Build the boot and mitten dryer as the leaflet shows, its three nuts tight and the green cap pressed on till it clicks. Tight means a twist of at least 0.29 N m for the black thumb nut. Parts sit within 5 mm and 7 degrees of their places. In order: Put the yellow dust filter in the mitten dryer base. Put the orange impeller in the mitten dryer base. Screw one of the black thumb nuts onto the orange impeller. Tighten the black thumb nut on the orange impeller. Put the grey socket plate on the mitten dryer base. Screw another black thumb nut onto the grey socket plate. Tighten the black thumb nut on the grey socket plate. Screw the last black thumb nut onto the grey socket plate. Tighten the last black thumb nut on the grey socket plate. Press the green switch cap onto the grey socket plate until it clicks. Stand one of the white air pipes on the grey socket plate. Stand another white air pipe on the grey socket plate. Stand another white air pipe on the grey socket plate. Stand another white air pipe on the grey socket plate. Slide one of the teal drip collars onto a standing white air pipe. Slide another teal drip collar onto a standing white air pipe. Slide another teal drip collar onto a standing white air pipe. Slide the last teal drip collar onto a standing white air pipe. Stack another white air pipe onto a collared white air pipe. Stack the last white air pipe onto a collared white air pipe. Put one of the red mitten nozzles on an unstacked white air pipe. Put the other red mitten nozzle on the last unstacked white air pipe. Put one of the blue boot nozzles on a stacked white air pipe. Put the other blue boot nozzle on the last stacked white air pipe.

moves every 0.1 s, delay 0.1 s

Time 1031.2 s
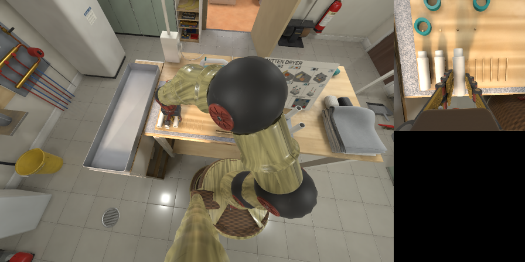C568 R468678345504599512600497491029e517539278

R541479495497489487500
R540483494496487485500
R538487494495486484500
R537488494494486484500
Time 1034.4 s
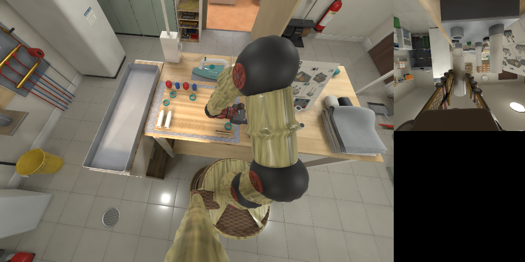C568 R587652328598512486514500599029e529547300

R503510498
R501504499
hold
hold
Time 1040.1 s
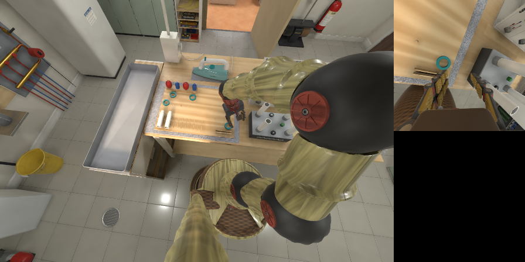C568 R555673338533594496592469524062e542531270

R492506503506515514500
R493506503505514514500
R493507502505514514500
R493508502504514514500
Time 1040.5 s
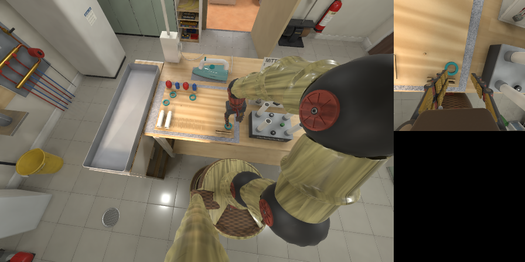C568 R552676340514599498599486503062e544531269

R494509501503513512500
R495512501502509509500
R497514500501506506500
R499511500
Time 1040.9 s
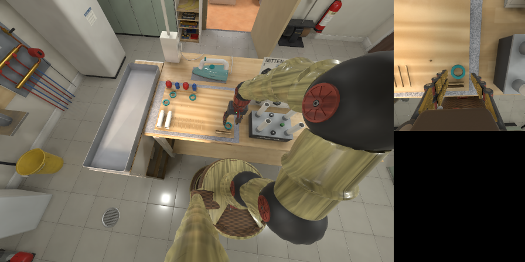C568 R549681341501600500599499489062e546533272

R500505499
R501501499
hold
hold
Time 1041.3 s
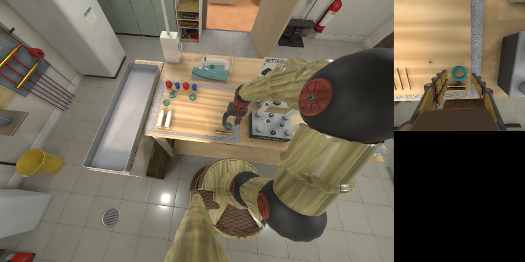C568 R549683341500600500599500488062e546533273

hold
R500507499
R500515498
R500520497
R501516499
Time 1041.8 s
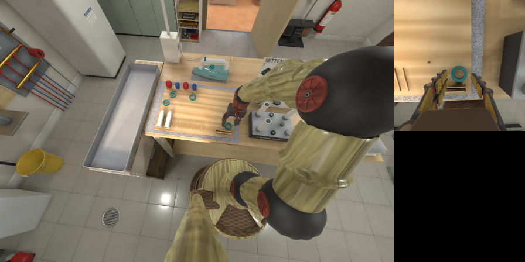C568 R549687341500600500599500488062e546535278

R501509498
R501502499
hold
R501499499501500500460
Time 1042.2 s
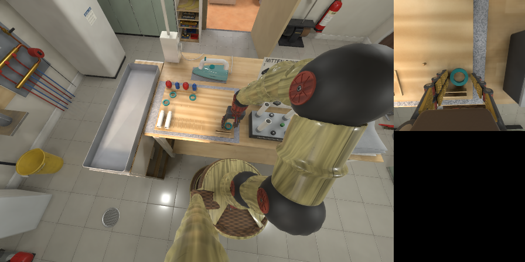C568 R549691340500600500599500488062e547536280

R501499499500500500460
R501498499500500500460
hold
hold
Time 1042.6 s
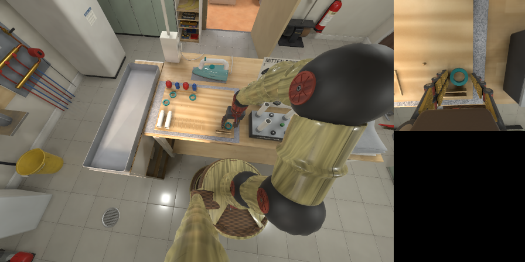C568 R549691340500600500599500488062e547536279

R501499499500500500460
R501499499500500500460
R501499499500500500490
R501499499500500500490
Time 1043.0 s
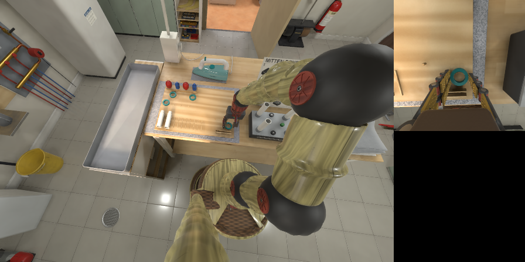C568 R549691340500600500599500488048e547536280

R501499499500500500490
hold
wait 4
R501489499
R502478499
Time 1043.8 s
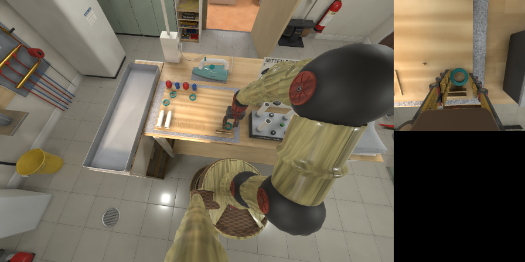C568 R549690340500600500599500488048e547536279

R508463500
R515456500
R523450501
R528449502
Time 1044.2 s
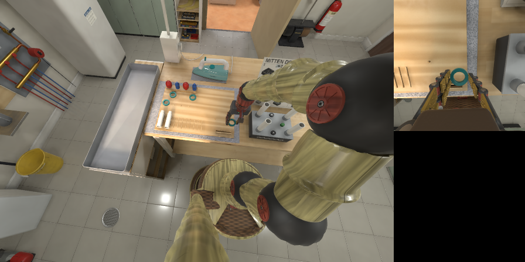C568 R553676341500600500599500488048e547532270

R532448503
R534449503
R536452502
R539454503
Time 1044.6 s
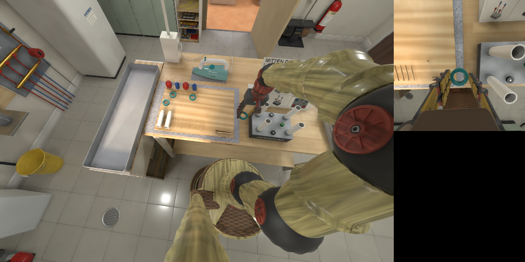C568 R567654342499600500599501488048e547527256

R544459503
R549464504
R553471504
R555476504
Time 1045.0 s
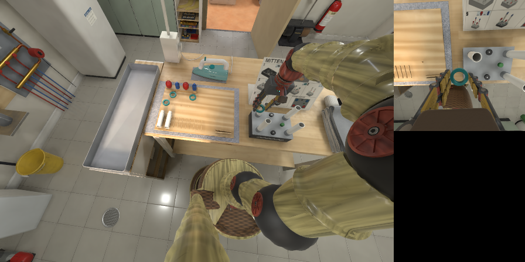C568 R585639344499600500599501488048e549526256

R558483504
R559489504
R560495504
R560499504
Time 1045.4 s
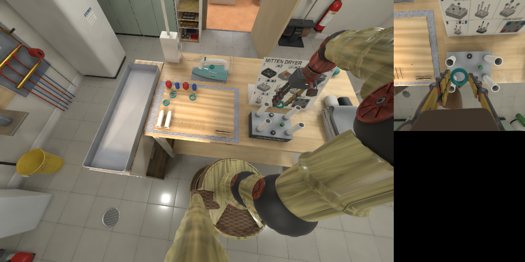C568 R608634345499600500599501488048e556527263

R560503504
R558506504
R549511504
R538515502
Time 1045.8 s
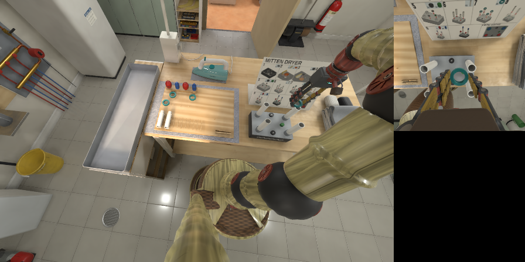C568 R630637347499600500599501488048e567530272

R522518501
R509518499
R501512499
hold
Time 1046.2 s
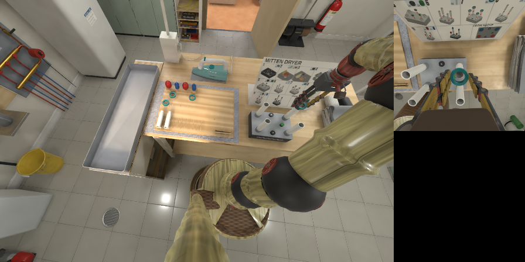C568 R636644347500600500599500488048e571533276

hold
hold
hold
hold
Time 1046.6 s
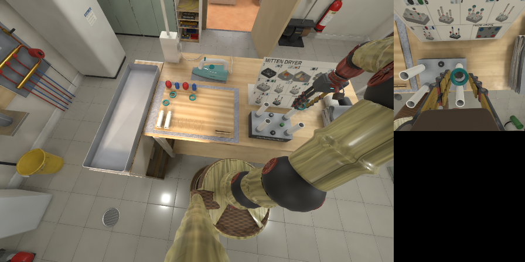C568 R636644348500600500599500488048e571533276

R497498499
hold
hold
hold
hold
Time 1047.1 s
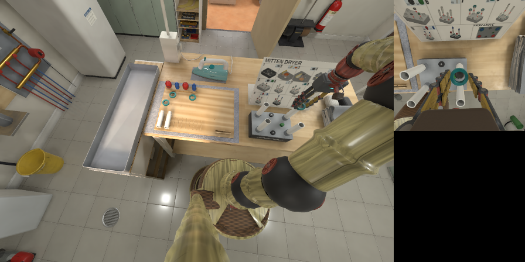C568 R636644348500600500599500488048e571533276

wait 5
R500503498
R501507497
R500509497
R500507499
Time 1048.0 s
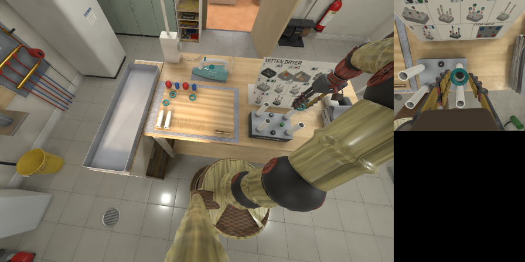C568 R636646347500600500599500488048e572533277

R499504499
hold
hold
hold
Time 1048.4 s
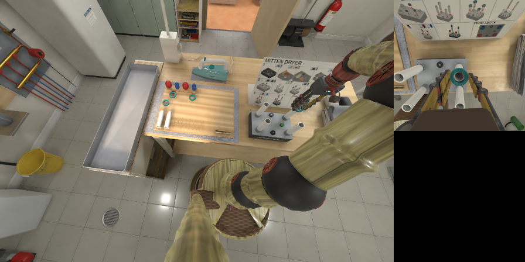C568 R636648347500600500599500488048e572534277

hold
R499507499
R499517499
R498526499
R499528499
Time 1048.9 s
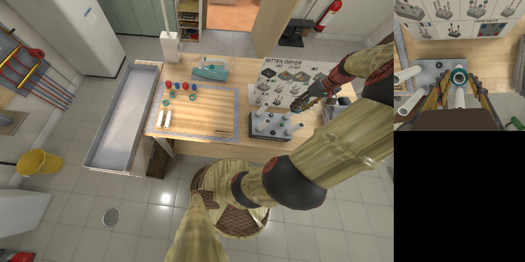C568 R636655347500600499599500488048e574535279

R499529499
R498529498
R498526499
R499522499
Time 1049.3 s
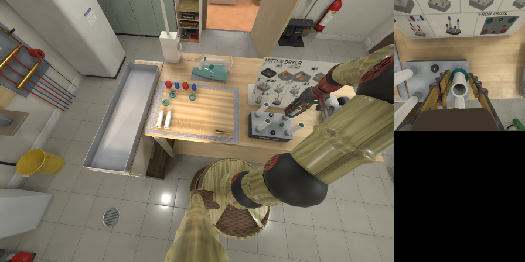C568 R636667347500600499599500488048e577539283

R499516499
R499511499
hold
hold
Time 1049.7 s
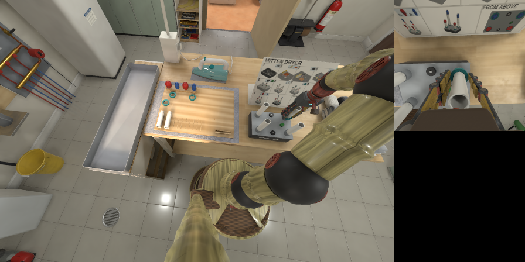C568 R636672347500600500599500488048e579540285

hold
R499499499
hold
R499498499500500500515
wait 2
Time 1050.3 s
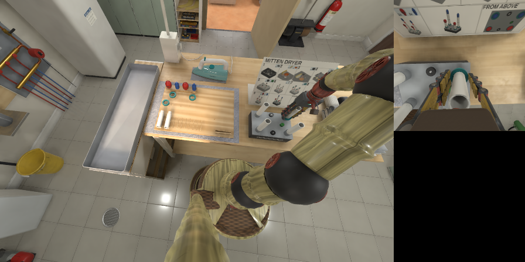C568 R636672347500600500599500488048e579540285

hold
hold
hold
hold
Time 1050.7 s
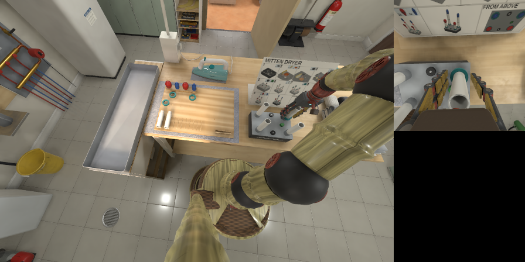C568 R636672347500600500599500488063e579540285

hold
R499488499
R499475499
R499458499
R499450498
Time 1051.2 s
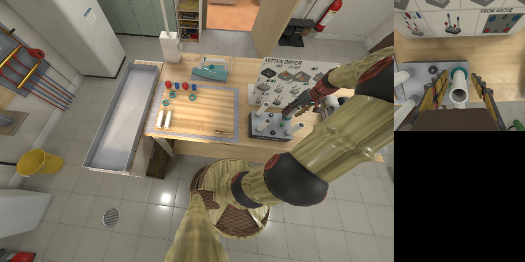C568 R636667347500600500599500488063e578539283

R499449499
R498455499
R493464502
R485471505
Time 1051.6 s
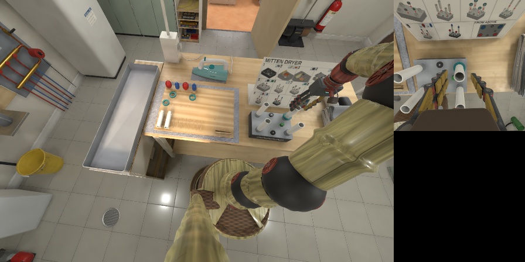C568 R636648347500600500599500488063e573534277

R470479509
R457484513
R447489515
R445493516
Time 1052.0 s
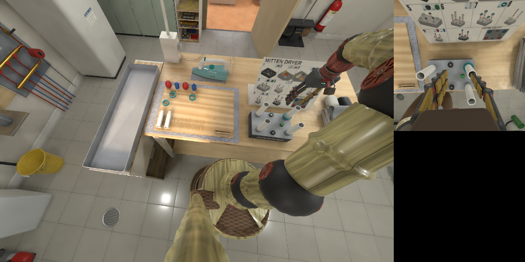C568 R620640353501600500599499488063e564530273

R445497517
R445500518
R445503518
R445505517
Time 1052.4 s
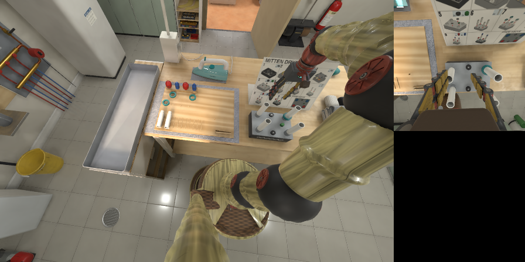C568 R601640359501600499599499488063e559529273

R445507517
R446509516
R446511517
R447512517
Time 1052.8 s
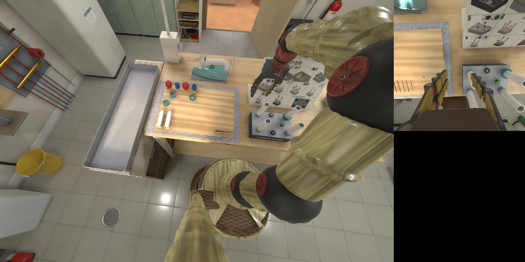C568 R577644367501600499599499488063e553530276

R447513517
R448514517
R448516517
R448517517
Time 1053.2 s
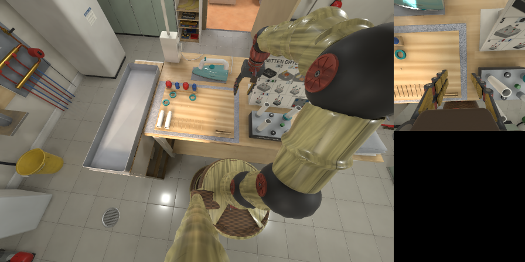C568 R559649374501600499599499488063e549531280

R449517516
R449517517
R449518517
R449518517
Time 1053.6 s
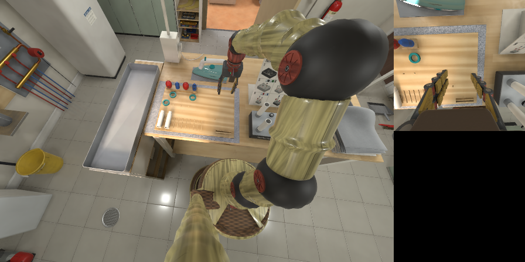C568 R535657382501600499599499488063e542536291

R450518516
R450518517
R450519517
R450520517
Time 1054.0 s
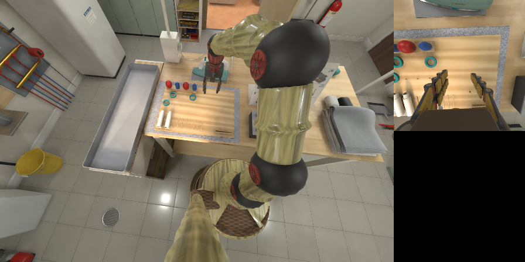C568 R515664389501600499599499488063e533541300

R451522516
R453524515
R459526513
R468526510
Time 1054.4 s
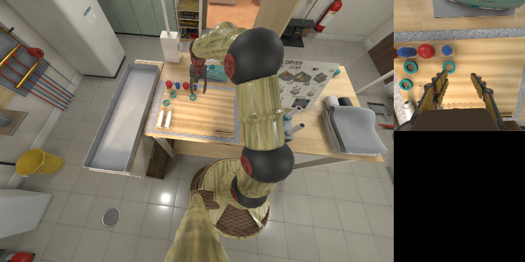C568 R498673394501600499599499488063e526548307

R482524506
R493519503
R500511500
R501503499501500501500
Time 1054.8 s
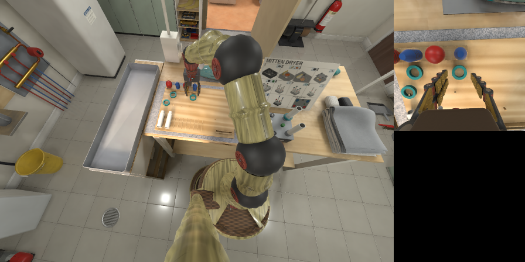C568 R491682397501600499599499488063e521554313

hold
hold
hold
hold
R503498499
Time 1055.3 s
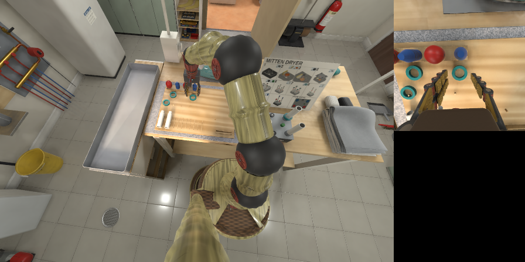C568 R491682397500600500599500488063e521555314

R503498499
hold
hold
R500507499
